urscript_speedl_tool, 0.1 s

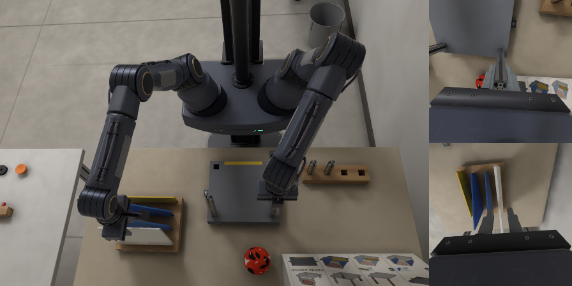R -338 963 242, 0 100 0, -4 0 -100, 27. L 86 1036 328, 0 100 0, 100 0 -3, 20. Base. Camera 2072, -8 89 46, 100 9 0

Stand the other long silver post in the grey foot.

speedl(in_tool([0.000, 0.000, 0.000, 0.00, 0.00, 0.00]), a=5) # right
rq_move(193) # right
speedl(in_tool([0.000, -0.001, 0.006, 0.00, 0.00, 0.00]), a=5) # left
rq_move(235) # left
set_base([0.000, 0.000, 0.00])
